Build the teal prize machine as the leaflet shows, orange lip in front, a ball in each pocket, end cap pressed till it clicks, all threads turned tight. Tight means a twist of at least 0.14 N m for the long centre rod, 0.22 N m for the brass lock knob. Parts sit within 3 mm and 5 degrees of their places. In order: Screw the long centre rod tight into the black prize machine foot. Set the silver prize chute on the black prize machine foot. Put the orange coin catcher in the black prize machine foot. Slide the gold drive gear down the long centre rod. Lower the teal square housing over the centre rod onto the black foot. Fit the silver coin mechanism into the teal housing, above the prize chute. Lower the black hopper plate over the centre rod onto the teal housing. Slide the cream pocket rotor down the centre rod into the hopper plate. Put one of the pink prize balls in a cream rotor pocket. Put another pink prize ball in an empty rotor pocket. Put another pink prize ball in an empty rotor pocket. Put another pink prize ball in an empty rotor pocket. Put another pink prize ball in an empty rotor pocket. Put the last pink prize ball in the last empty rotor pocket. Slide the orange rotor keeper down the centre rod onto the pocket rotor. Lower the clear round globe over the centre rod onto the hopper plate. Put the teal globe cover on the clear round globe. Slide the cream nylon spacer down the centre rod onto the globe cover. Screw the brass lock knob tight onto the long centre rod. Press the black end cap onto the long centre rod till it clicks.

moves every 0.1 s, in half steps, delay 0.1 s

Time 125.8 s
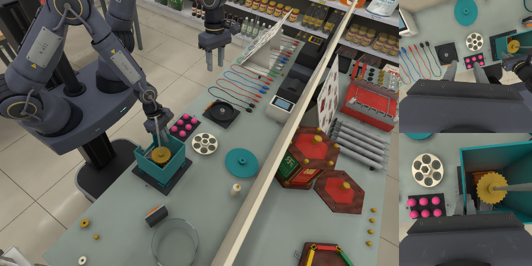C553 R480689380531593480446500416004e424565398 L524625420512598483420500440041e452545469

R496514498
R496512498
R496506498
hold
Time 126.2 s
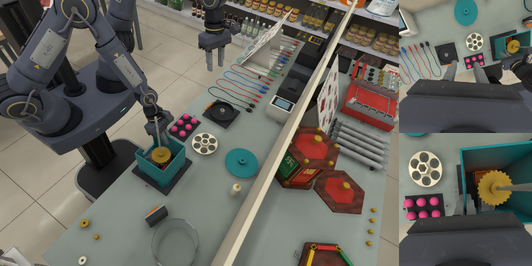C553 R480692380531593480445500416004e426568399 L524625420512598483420500440041e452545469

hold
hold
R498500498500500500516
hold
hold
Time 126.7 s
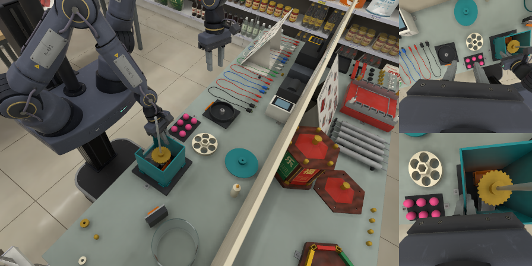C553 R480692380531593479445500416011e426568400 L523625420512598483420500440041e452545469

hold
hold
hold
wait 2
R490478504 L488508480500508498507
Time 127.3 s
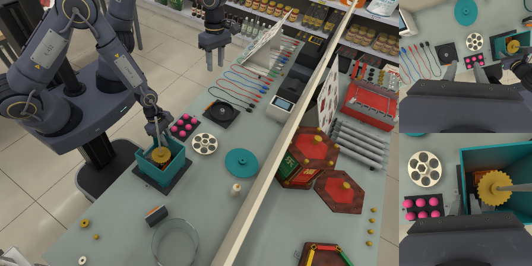C553 R480692380531593479446500416020e426568400 L524625420512598483420500440041e452545469

R484456510 L479522456498518498500
R480444512 L469534431496526498500
R478438512 L464542415496532498500
R478432514500498502500 L462544409496534498500
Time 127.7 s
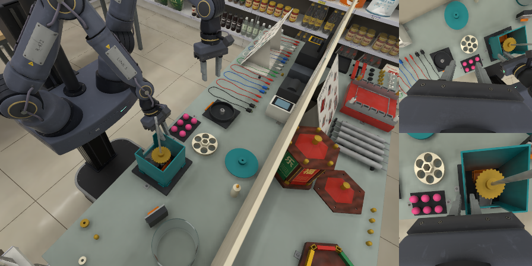C553 R476681382531593480446500416020e417560398 L518632406510597479410500456048e455546464

R476426511 L460546407494536498500
R474426501502496502500 L460548407494536498500
R470432483502492504500 L458548407494536498500
R467446453502492504500 L458548405494536498500
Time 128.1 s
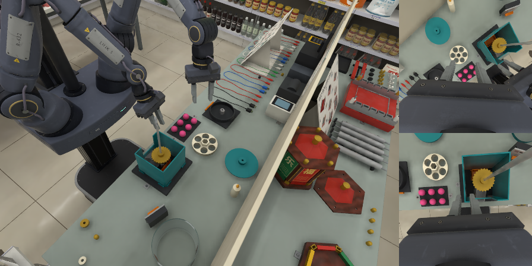C553 R471666382530594482449500414020e405549389 L510643386505596474402500481048e463549454

R463460429502492504500 L458546405494536500500
R462474411502490504500 L460546407494536500500
R464482405502490504500 L460548409494536500500
R464488401502492504500 L458550407494538500500
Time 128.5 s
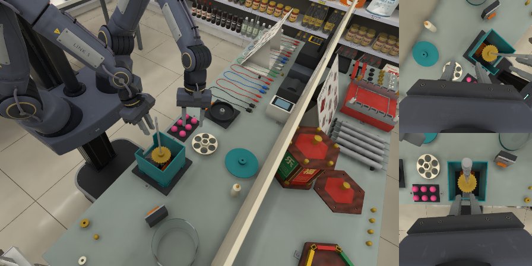C553 R464659364529595485455500411020e397544371 L502653366497595470400500508048e471555441

R464492401502492506500 L458548409494538500500
R466494403502490506500 L460546411494536500500
R468494405502490504500 L460546411494534502500
R468494403500492504500 L460548413494534502500e524560428
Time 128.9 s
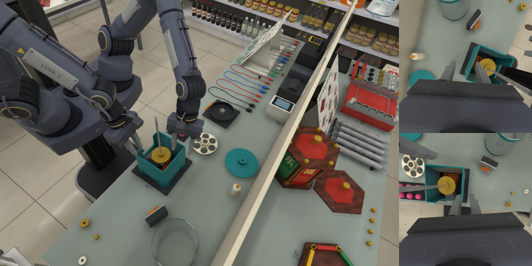C553 R457658343526596489462500408020e389544353 L493664346488594468406500535048e478566426

R466496401500490504500 L460548413494536502500e520566426
R466496405502490504500 L460548413494536502500e516572428
R468496403502490504500 L460552413494536504500e512580426
R468496403500490506500 L460554415494536504500
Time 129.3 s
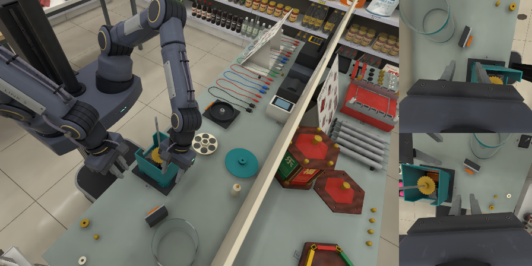C553 R450658321524597492468500405020e383545342 L485675326477592470419500559048e482581410

R468496401500492506500 L462556419494536504500
R470498407500492504500 L471556439496530502500
R472498413500492504500 L479556460496526502500
R475496433500492504500 L488552480496516502500
